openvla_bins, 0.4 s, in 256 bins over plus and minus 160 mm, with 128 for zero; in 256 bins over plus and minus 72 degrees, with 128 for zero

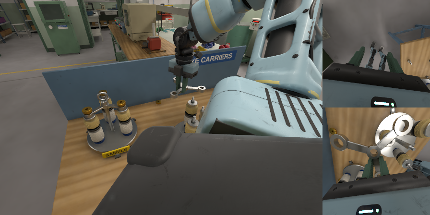R 87 -82 631, -1 80 61, 78 39 -50, 18. L -386 322 9, 0 79 61, 11 -61 79, 64. Base. Head -66 38. Camera 576, 0 -79 -61

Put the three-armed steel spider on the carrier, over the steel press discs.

166 137 67 128 127 127 0 128 128 128 128 128 128 148 128 128 128 128 128
